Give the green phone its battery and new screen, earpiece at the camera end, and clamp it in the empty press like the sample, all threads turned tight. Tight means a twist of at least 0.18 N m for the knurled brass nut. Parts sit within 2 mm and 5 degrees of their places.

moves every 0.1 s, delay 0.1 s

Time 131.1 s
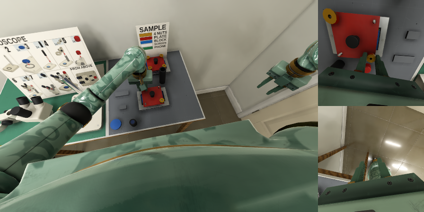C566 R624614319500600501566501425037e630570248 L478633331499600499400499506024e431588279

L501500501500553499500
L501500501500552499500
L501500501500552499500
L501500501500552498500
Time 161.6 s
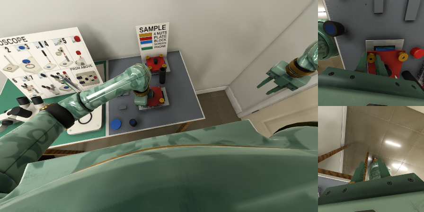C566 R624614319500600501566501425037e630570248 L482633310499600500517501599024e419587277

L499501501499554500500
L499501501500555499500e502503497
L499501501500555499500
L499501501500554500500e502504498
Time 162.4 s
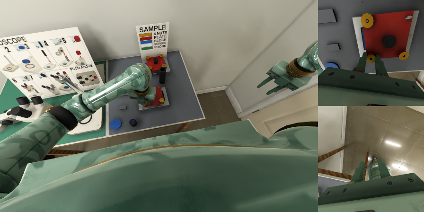C566 R624614319500600501566501425037e630570248 L482633310499600499597501478024e420588275

L499501501500555499500
L499501500500554499500e502504497
L499501500500554499500
L499501500500555499500
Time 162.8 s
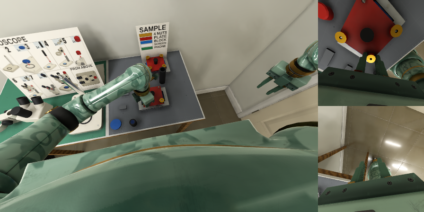C566 R624614319500600501566501425037e630570248 L482633310499600499551500414024e421590275

L499501500500548499510e502503497
L499501500500509500509
L500500500500467500500
L500499500500448500500e499499501
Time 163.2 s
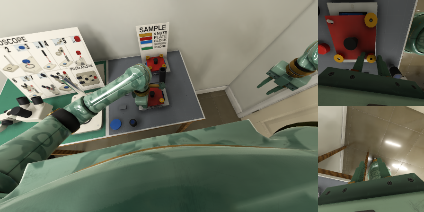C566 R624614319500600501566501425037e630570247 L482634310499600499501499400033e422590274

L500499500500444500500
L500500499500444500500
L499500500500445500500e499498501
L500499500500445500500
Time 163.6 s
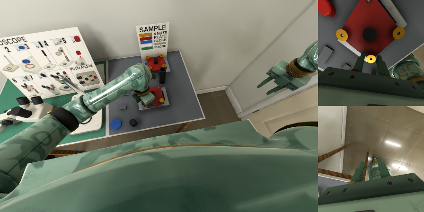C566 R624614319500600501566501425037e630570247 L482634310499600499573500431033e421589275

L500499499500444501500
L500499500500445501500e500498502
L500500500500445500500
L500500499500444500500
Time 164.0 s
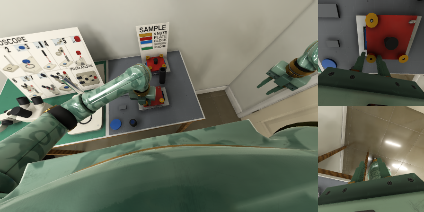C566 R624614319500600501566501425037e630570247 L482634310499600499600501508033e420588275

L500499499500445501500e499498502
L500499500500444501500
L500500500500445500500
L499500500500444500500e498498501
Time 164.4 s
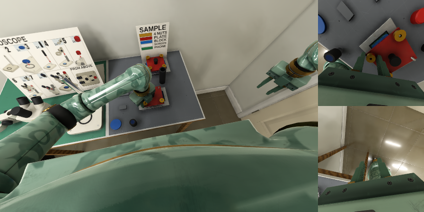C566 R624614319500600501566501425037e630570247 L482633310499600499561501579033e420587276

L499499499500444500500
L500499499500445500500
L500500500500445500500e500499501
L499500500499444501500
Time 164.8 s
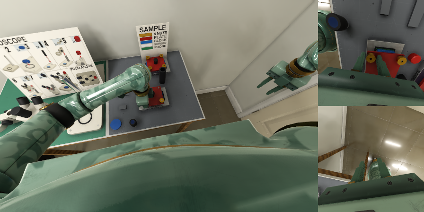C566 R624614319500600501566501425037e630570247 L482633310499600500482500598033e419586277

L500500500499444501500
L500499500500444500500e499498501
L500499499501445500500
L499500499500445500500
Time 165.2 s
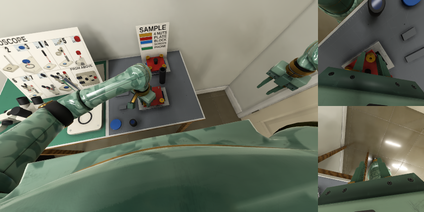C566 R624614319500600501566501425037e630570247 L482633310499600499414500552033e418585278

L500500500500444500500e499498502
L500499500500445500500
L500499500500445500500
L500499500500444501500e500498501
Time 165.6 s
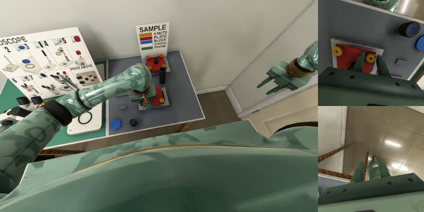C566 R624614319500600501566501425037e630570247 L482633310499600499404499472033e418584278

L500500499500448501500
L500500499500467500500
hold
hold
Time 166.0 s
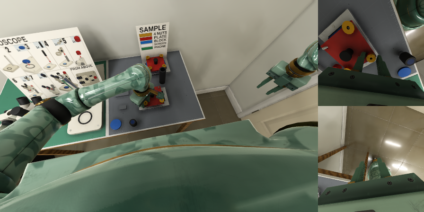C566 R624614319500600501566501425037e630570247 L482634310499600499445499417033e417583279

hold
L500499500500523500467
L500500500500546500500
L500500500500555499500e502505497
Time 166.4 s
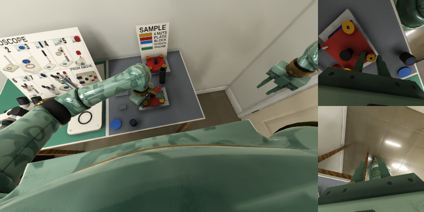C566 R624614319500600501566501425037e630570247 L482633310499600499435499424032e417583279

L500500499500555499500
L500500499500557499500
L499500499500556500500e501504497
L499500499500556499500
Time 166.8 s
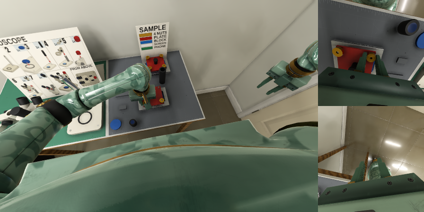C566 R624614319500600501566501425037e630570247 L482633310499600499400499497025e418584278

L499500499500556499500
L498500499500556499500e501503497
L498500499500555500500
L498500500500556500500
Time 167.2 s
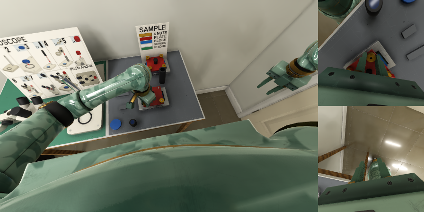C566 R624614319500600501566501425037e630570247 L482633310499600500431500572025e418586277

L498500500499555500500e501503498
L498500500500554500500
L497500500500556500500
L497500501500555500500e501503498
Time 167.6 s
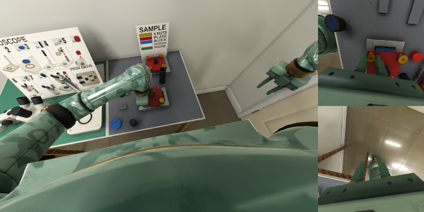C566 R624614319500600501566501425037e630570248 L482633310499600499507501600025e419587276

L497500501500555500500
L498500501500556500500
L498500501500556500500e501502498
L498500502500555500500
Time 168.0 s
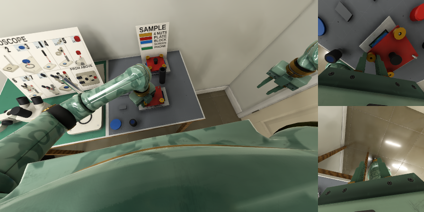C566 R624614319500600501566501425037e630570248 L482633310499600499579501561025e420588276

L498500502500555500500
L498500502500556499500e501503497
L499500502500556499500
L499500502501555499500
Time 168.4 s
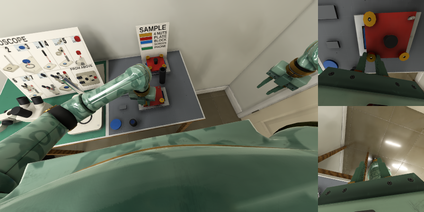C566 R624614319500600501566501425037e630570248 L482633310499600499598501482025e420589275

L499500502501555499500e501504497
L499500502500555499500
L500500502500555499500
L500500501500555499500e502503496
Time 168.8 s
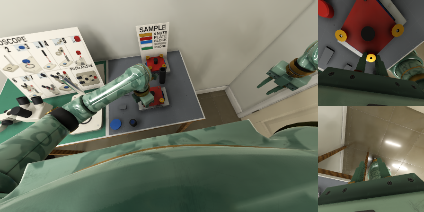C566 R624614319500600501566501425037e630570248 L482633310499600499553500415025e421590274

L500500501500549499510
L500500501500509499508
L500500500500467500500e500500501
L500500500500448500500
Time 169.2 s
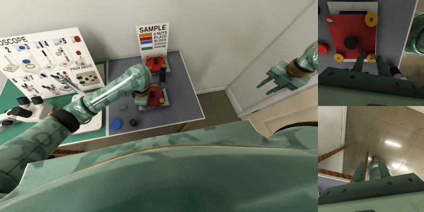C566 R624614319500600501566501425037e630570248 L482634310499600500501500400034e421590274

L500499500500444500500
L500499500500444500500e499498501
L500500499500445500500
L500500499500445500500
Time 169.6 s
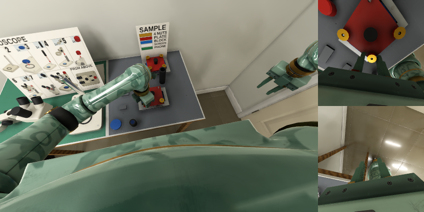C566 R624614319500600501566501425037e630570247 L482634310499600499573500432033e421590274

L500499500500444500500e499498502
L500499500500444501500
L500500499500445501500
L500500499500445500500e499499501
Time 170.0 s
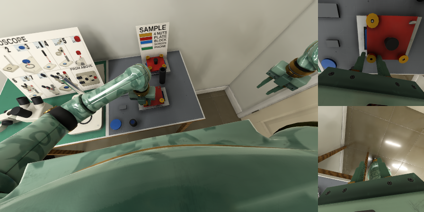C566 R624614319500600501566501425037e630570247 L482634310499600499600501509033e420589275

L500499500500444500500
L500499500500444500500
L500500500500444501500e499498501
L499500499500445501500
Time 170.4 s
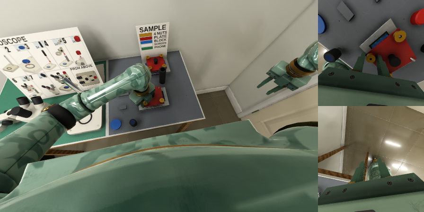C566 R624614319500600501566501425037e630570247 L482633310499600499560501580033e419587276

L500499499500445500500
L500499500500444500500e499499501
L500500500500444500500
L500500500500445500500
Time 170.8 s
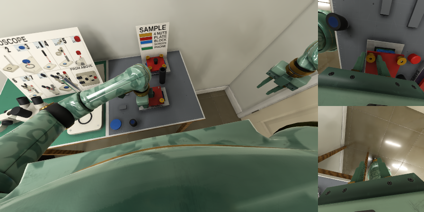C566 R624614319500600501566501425037e630570247 L482633310499600499481500598033e419586277

L499499500500444500500e499498502
L500500499500444500500
L500500499500445500500
L500499500500445500500e500497502
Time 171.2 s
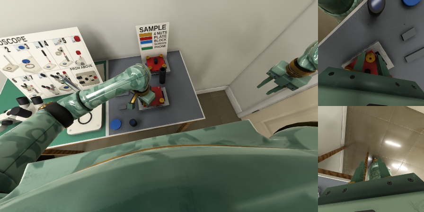C566 R624614319500600501566501425037e630570247 L482633310499600500414500552033e418586277

L500499500499445500500
L500500499499444500500
L500500500500444501500e499498501
L500499500500444501500
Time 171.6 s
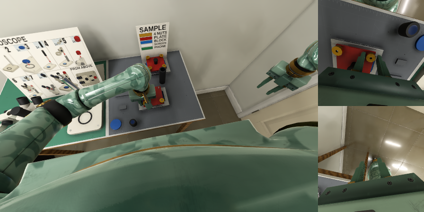C566 R624614319500600501566501425037e630570247 L482634310499600499404499471033e418584278

L500499499500449500500
L500500500500468500500
L500500500500489500500
hold
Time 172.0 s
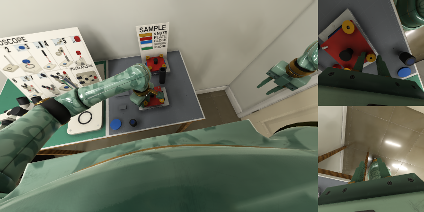C566 R624614319500600501566501425037e630570247 L482634310499600499446498416033e417583279

hold
hold
hold
L500500500500523500467e501504497
L500500500500546500500
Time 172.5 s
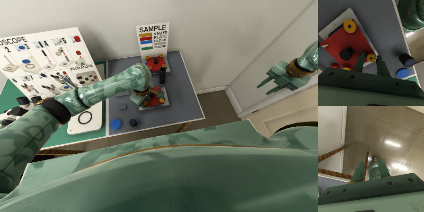C566 R624614319500600501566501425037e630570247 L482634310499600499443499418033e418583279

L500500500500555499500
L500500499500555499500e500504497
L499500499501556499500
L499500499500555499500
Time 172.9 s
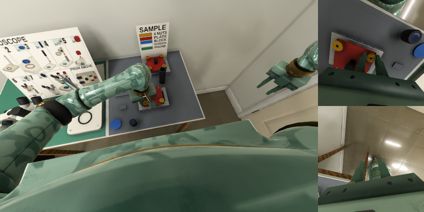C566 R624614319500600501566501425037e630570247 L482634310499600499403499476025e418584278

L499500499500555500500e501504497
L499500499500556500500
L499500499500556499500
L498500499500556499500e501503497
